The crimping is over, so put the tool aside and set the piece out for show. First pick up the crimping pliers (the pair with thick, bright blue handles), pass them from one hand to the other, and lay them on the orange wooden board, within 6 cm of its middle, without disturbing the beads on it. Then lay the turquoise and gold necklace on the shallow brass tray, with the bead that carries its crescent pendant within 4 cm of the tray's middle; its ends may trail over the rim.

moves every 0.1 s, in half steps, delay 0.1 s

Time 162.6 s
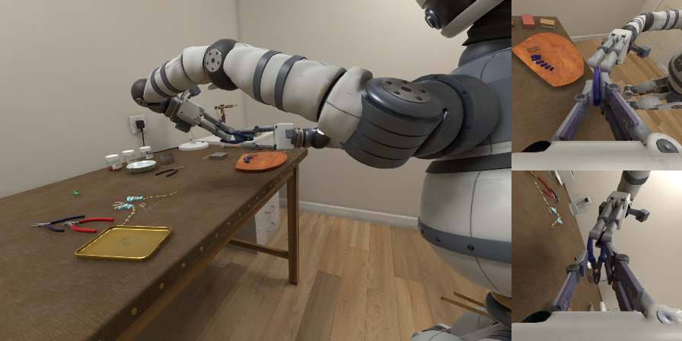C518 R489533424400493494504406533028e614540423 L474528420578554533552475418009e487489366

L500500500500500500500
hold
L500500500
R508500507 L491496496498498504500
R525502516 L476486491493494508500
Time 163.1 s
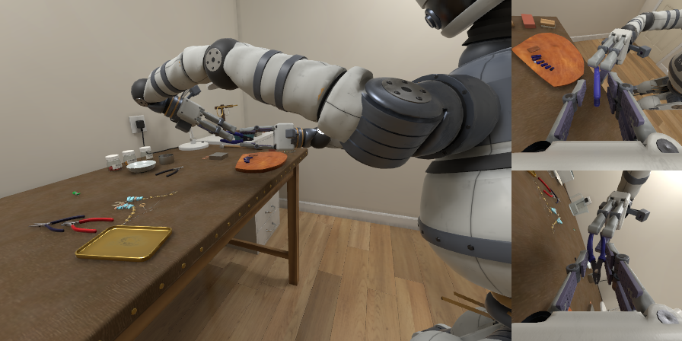C518 R489533424400493494504406533028e614540423 L474528420578554533552475418036e487488366

R542504529494506501500 L461478483488484516500
R551504545485516502500 L448480477485470522500
R545502550472526504500 L448488474485456522500
R529502550463534503500 L458500476487448517500
R515506549458540503500 L468512477489444513500
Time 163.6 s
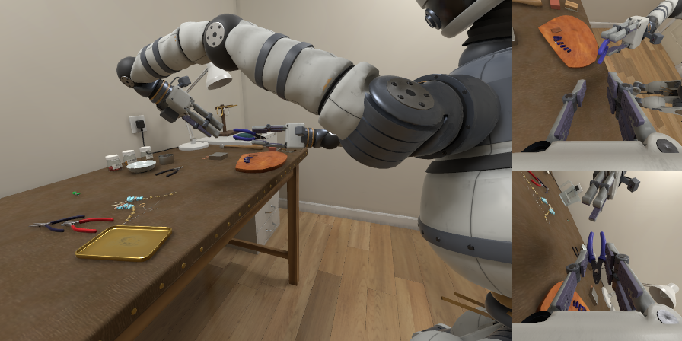C518 R499534433401491508511411545028e623534429 L463524415560568543573476436036e488480362

R507506549459542501500 L473516476488442511500e559434498
R507506549459542501500e476464498 L473516476487442510500e568454526
R509504548457542502500 L474516478487442510500e569474548
R509502548458542503500 L472516479486442508500e569492560
R510506545457542502500 L475518480485442506500e563508565
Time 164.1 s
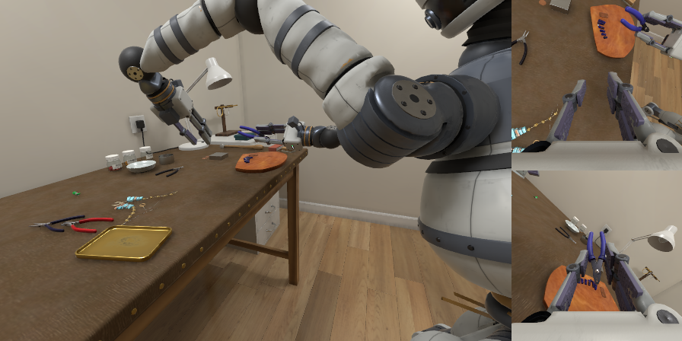C518 R501535445410499544533433566028e619524430 L456528409528576559596478483036e503466364

R510504545458542503500 L475518480485442506500e557510555
R510502545458542503500 L475518480484442504500
R509504543456542504500 L474518478485442502500
R509504543456542504500 L474518478486442499500
R511504542458542503500 L475518477485444497500
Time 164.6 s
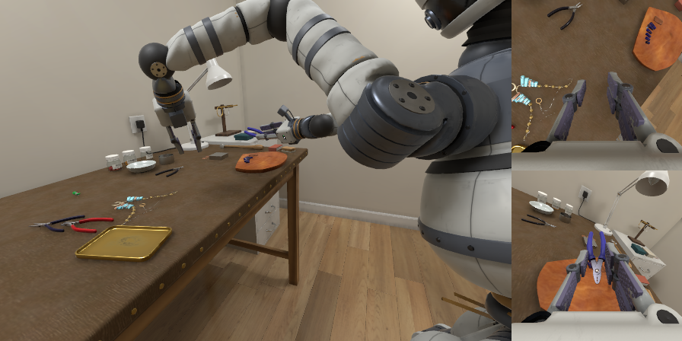C518 R504536457431518570560460569028e611522427 L449533403495584554592482535036e516467376

R511504542458540503500 L475518477485444497500
R511506542458540503500 L475518477486442496500
R510510541458540503500 L478518478487442494500
R510530533462536501500 L477518476489442493500
R508562523468528500500 L477518476489442493500
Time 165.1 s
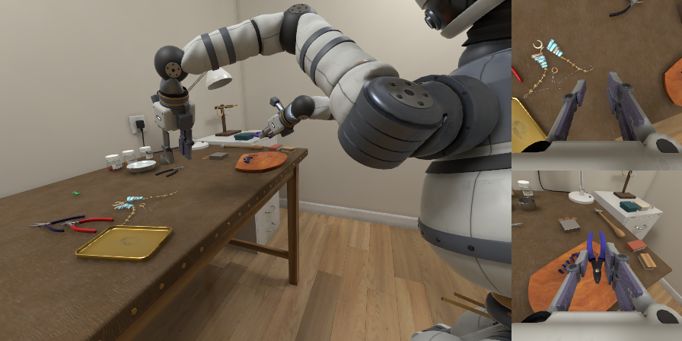C518 R506538468457545578583485554028e600519419 L443537398476590536562485577036e523472383

R505576513478518499500 L475518477490442490500e496526516
R501564506487508498500 L476516479491442489500
R500538500 L477516476491442489500
L479518475493442488500
L478516478496442489500
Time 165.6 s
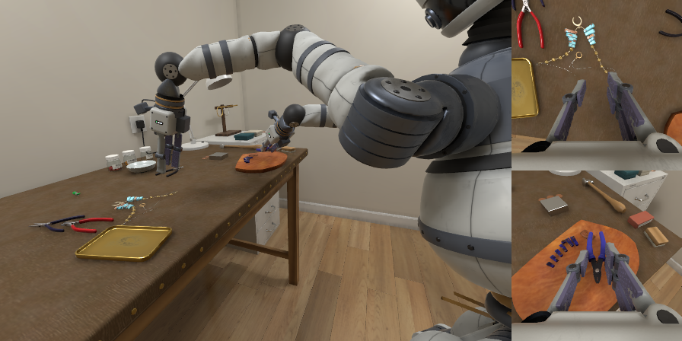C518 R507552470466556575588491547028e593521412 L437541391472595515514489598036e521480388

R500500500 L478518478497442488500
L478518478497442488500
L478518478499442487500
L478516478502442487500
L480516477503442489500
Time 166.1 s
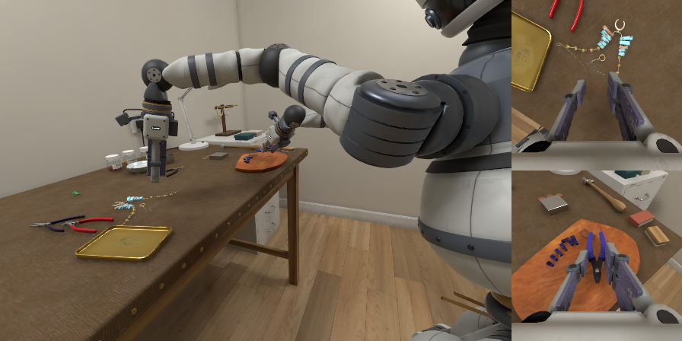C518 R507552471466556575588491547028e593521412 L432546386480598500463493593036e512488388

L480516477505440488500
L478518478505442488500
L478518478507442489500
L478518478508442491500
L479516480511442491500
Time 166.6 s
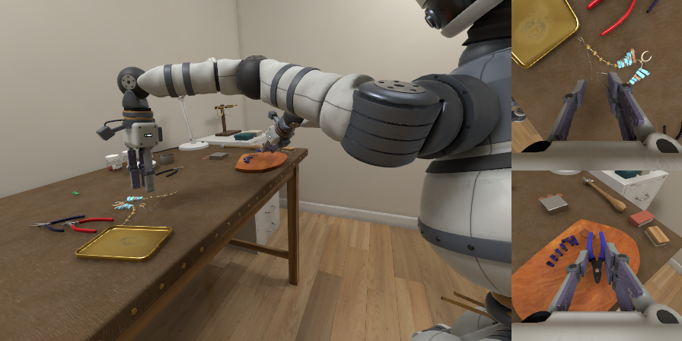C518 R507552471466556575588491547028e593521412 L426550380492600496421496562036e500494383

L477516481511442491500
L477516481511442491500
L479516480512442493500
L480514481511444496500
L481514483512450497500
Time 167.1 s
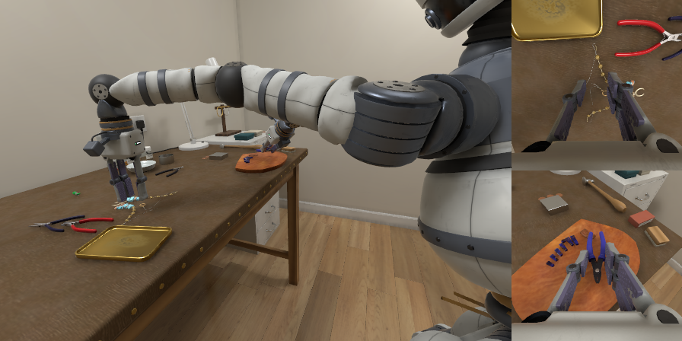C518 R507552471466556575588491547028e593521412 L421554375500600504401499515036e490497374

L483512487511458498500
L487510489509468499500
L492504493504480500500
hold
L500500500
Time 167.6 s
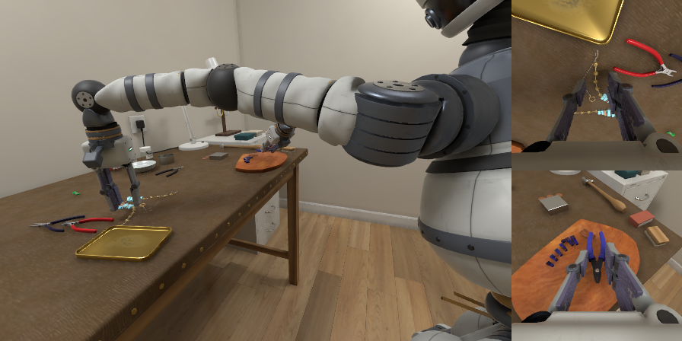C518 R507552471466556575588491547028e593521412 L418557372499599510401501485036e486498370

hold
hold
R501510497499502498500
R501522495
R500528493500502500500e499502498
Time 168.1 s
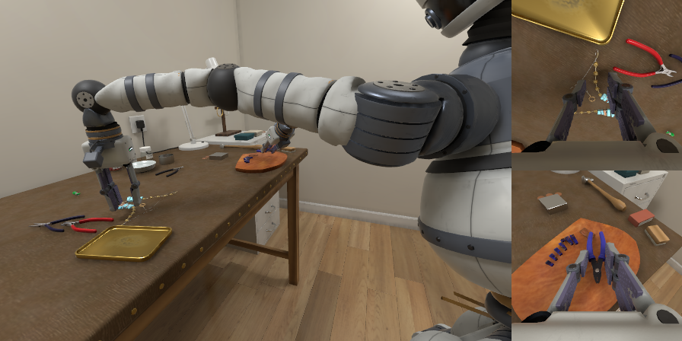C518 R507553470467557575588491546028e592522412 L418557372499599510401501485036e486498370

R501524495501504502522e501492502
R503514498
R502506499
hold
hold
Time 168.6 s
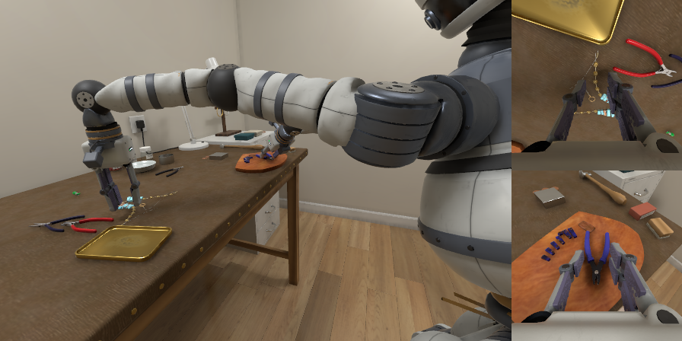C518 R508557470468556576589491544050e592521412 L418556372499599510401500485036e486499370

hold
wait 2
R501480495 L501508502495502499484
R505458488498498501500 L501518502488502500500
R517432477497490502500 L502526503486504499500
R529416467496484505500 L502528503486504499500
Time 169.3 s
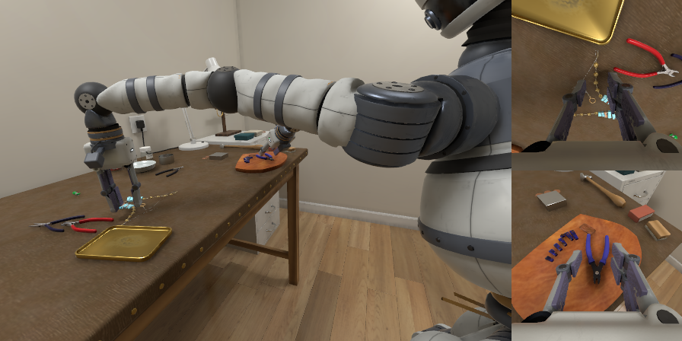C518 R508553468467556576589491545050e594519413 L418558373500600507401500486036e486500371

R539406459495478507500 L504528502
R537416460493476508500 L501524502
R530434469494480506500 L500516500
R520456479496486505500
R507478489
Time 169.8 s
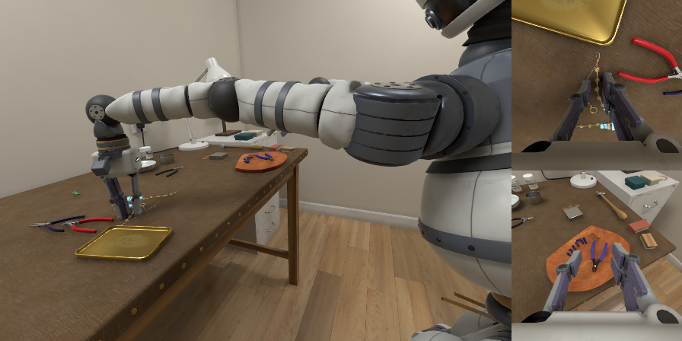C518 R516534459452556567581498559050e611510427 L418564373500600500401500488020e486504372

hold
hold
hold
R500500500
L498506501500502500490
L498506501500502500490
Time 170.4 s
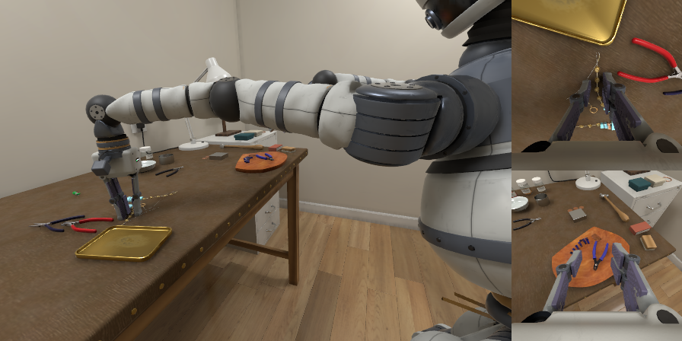C518 R517530457449557565578500562050e613509428 L418564373500600500401500488020e486504372

L498506501500500500490
hold
R498500501
L499504498500500500490
hold
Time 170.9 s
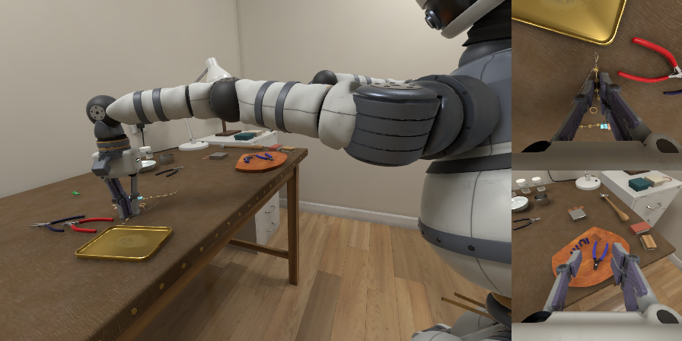C518 R518530457449557565578500562050e613509428 L418564373500600500401500488010e486504372

hold
hold
hold
hold
hold
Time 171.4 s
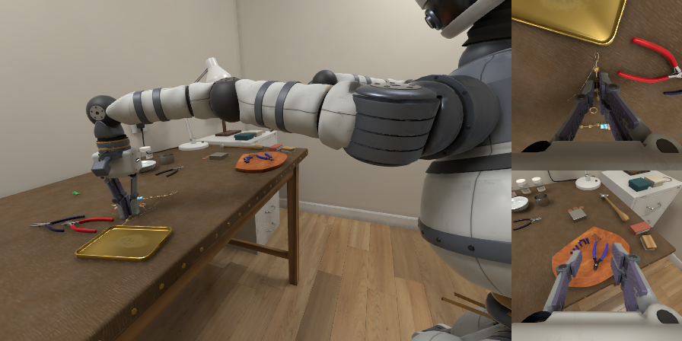C518 R517530457449557565578500562050e613509428 L418564373500600500401500488008e486504372

hold
hold
L499482498501498506500
L501458497504496511500
L500424493508486514500
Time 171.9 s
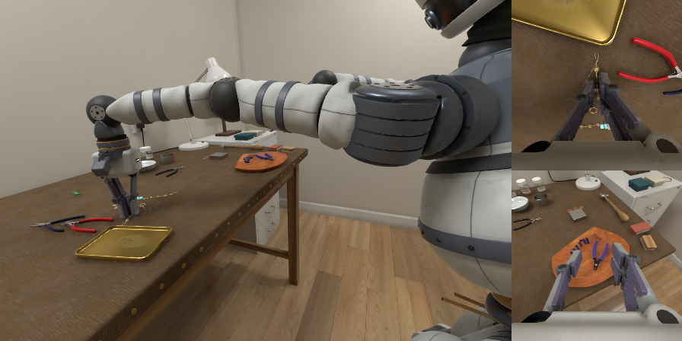C518 R517530457449557565578500562050e613509428 L418563373499600501401499488007e487504373

L500402484510474513500
L497390479511464512500
L496384477511460512500
L498382476511458512500
L497380474511458515500
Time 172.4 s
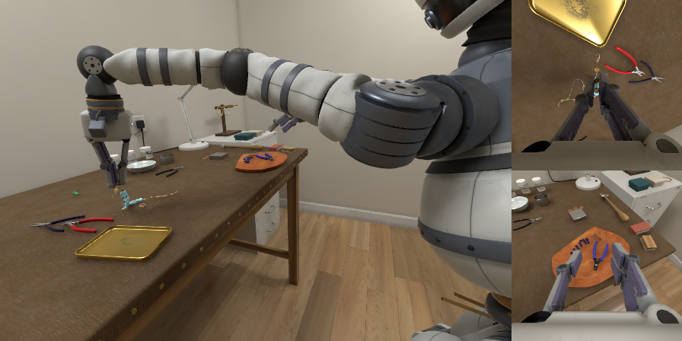C518 R517530457449557565578500562050e613509428 L418539369485599508407489465007e493490374

L495384471510456513500
L492390463509452511500
L487408450508446507500
L485434437507444500500
L481462428508444493500
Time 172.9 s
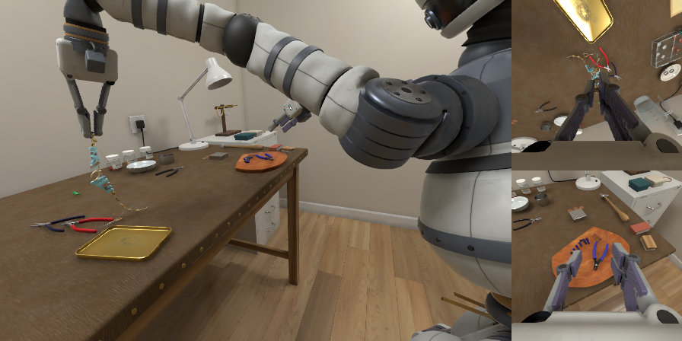C518 R517530457449557565578500562050e613509428 L416511360472596507430485430007e495478369

L479482424507444489500
L485502426506446487500
L496518433506450483500
L519546457502462476500
L537570481499476470500
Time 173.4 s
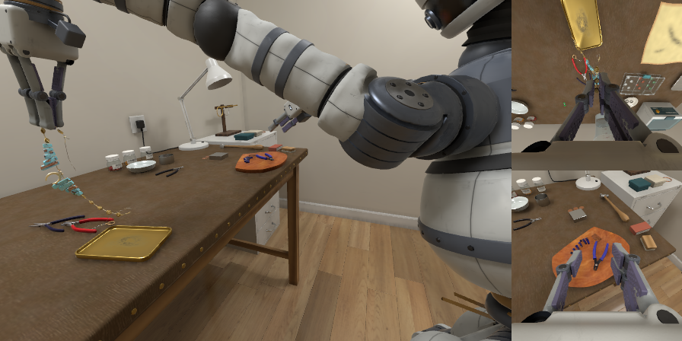C518 R517530457449557565578500562050e613509428 L413507342480598501470495405007e486477353

L550584499495486468500
L554584506495490468500e498532536
L553584509495492468500
L553582509497494467500
L555578508496496470500
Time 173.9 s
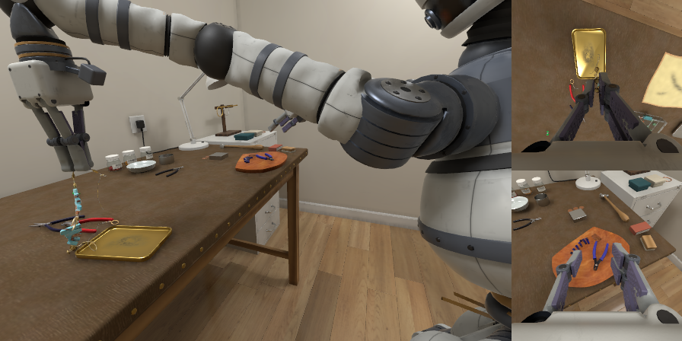C518 R517530457449557565578500562050e613509428 L424526340506600498483499401007e484485360

L557568502498496473500e508520526
L559554498497498479500e516506528
L559544494499500482500
L555538496497502488500
L550538494499502491500
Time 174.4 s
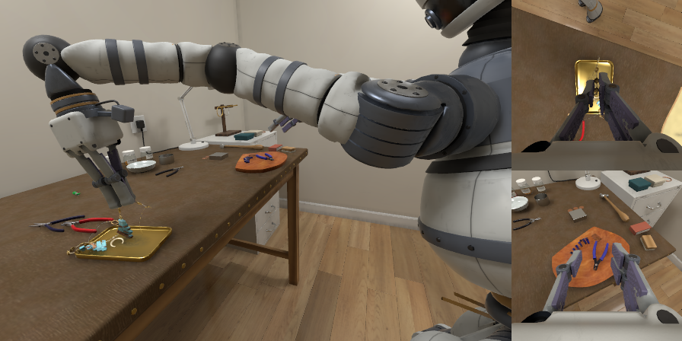C518 R517530457449557565578500562050e613509428 L439543341526596497487500401007e487490367

L543540494498500497500
L536544495499500503500
L530544496501502506500
L529544497501502506500
L526540497500500507500
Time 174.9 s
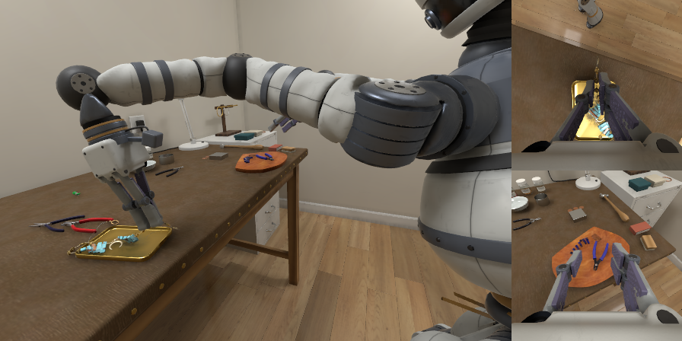C518 R517530457449557565578500562050e613509428 L449553339527596497486500401007e492494376

L521532497500500507500
L511518498
L503506498
hold
hold
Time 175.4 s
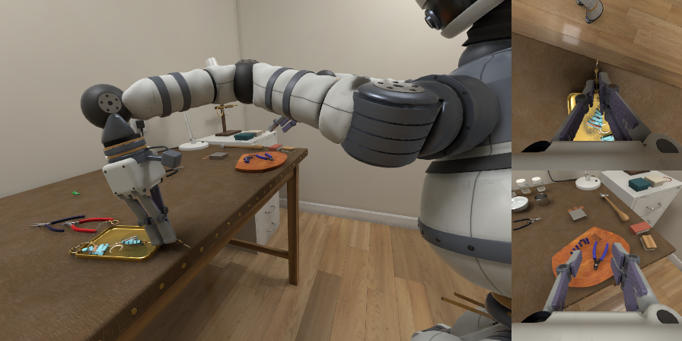C518 R517530457449557565578500562050e613509428 L453560339523597497486500401007e495496379

hold
hold
hold
hold
hold
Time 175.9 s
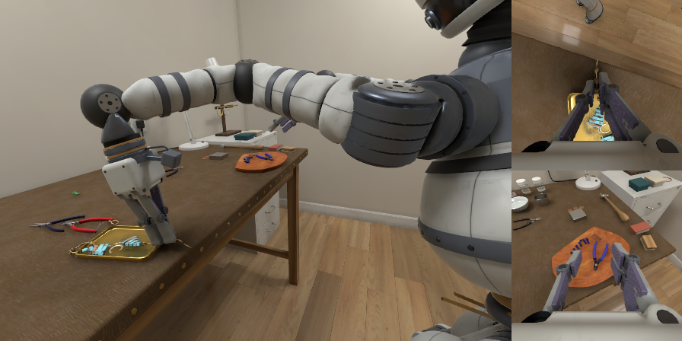C518 R517530457449557565578500562050e613509428 L453560339523597497486500401007e495496379

L500500500500500500518
hold
hold
hold
hold
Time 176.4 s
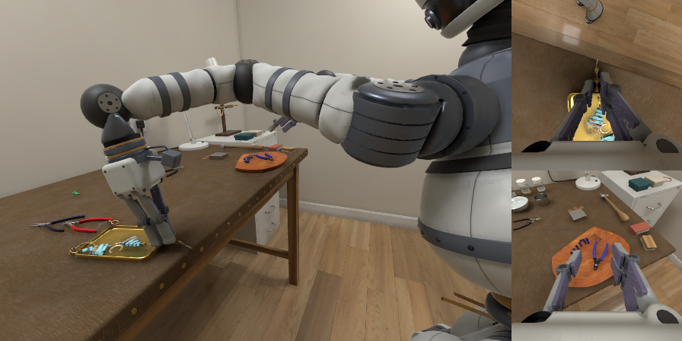C518 R517530457449557565578500562050e613509428 L453560339523597497486500401020e495496379

hold
L500494500
L498474501
L498454501501500509500
L498444501502500524500
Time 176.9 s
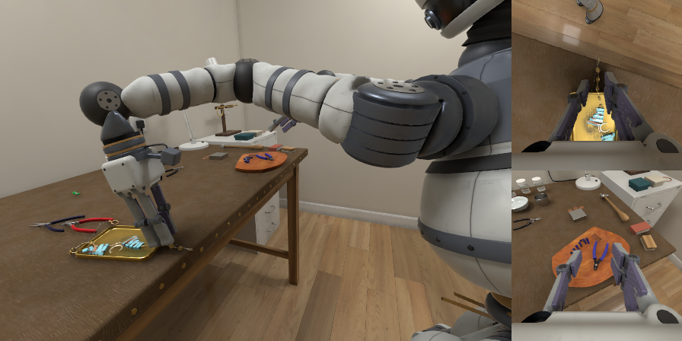C518 R517530457449557565578500562050e613509428 L453558339523597497486500401025e495495379

L498444501505500541500
L496452500507500552500
L496458500507500556500
L496464500505500553500
L498470501504500546500
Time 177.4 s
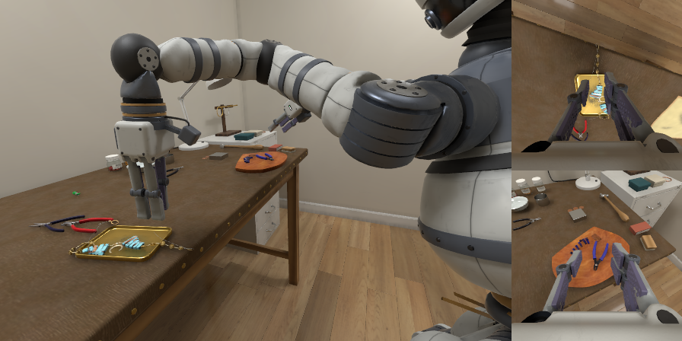C518 R517530457449557565578500562050e613509428 L452545339487599502486500401025e509486385

L498478501504502535500
L498488501502500520500
L497494499501500509500
hold
hold
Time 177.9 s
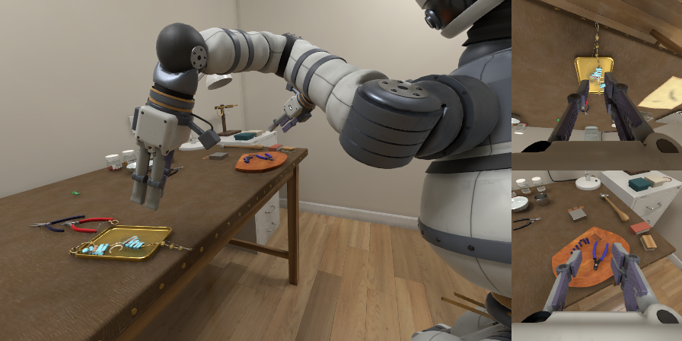C518 R517530457449557565578500562050e613509428 L452540339461592504486499401025e518483388

hold
hold
hold
hold
hold
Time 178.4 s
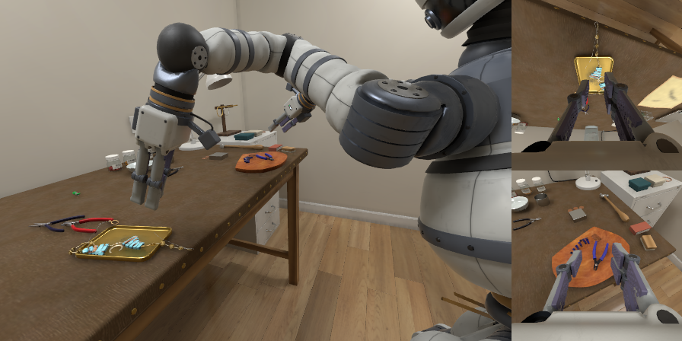C518 R517530457449557565578500562050e613509428 L452540339461592504486499401025e518483388

hold
hold
hold
hold
hold
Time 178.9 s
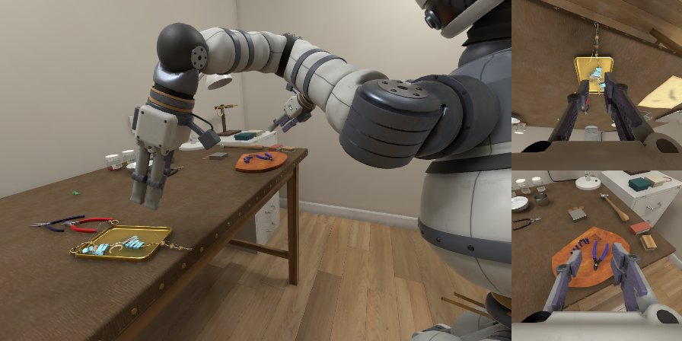C518 R517530457449557565578500562050e613509428 L452540339461592504486499401025e518483388

hold
hold
hold
hold
hold
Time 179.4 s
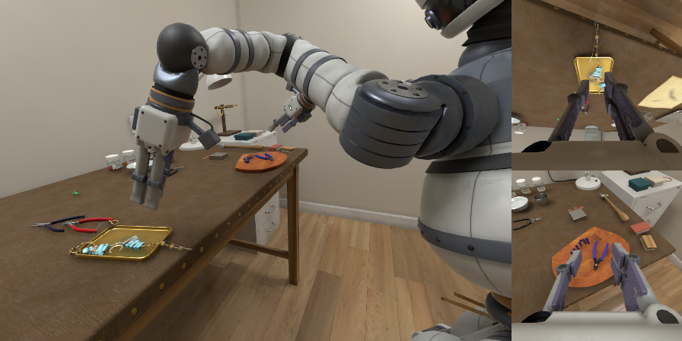C518 R517530457449557565578500562050e613509428 L452540339461592504486499401025e518483388

done
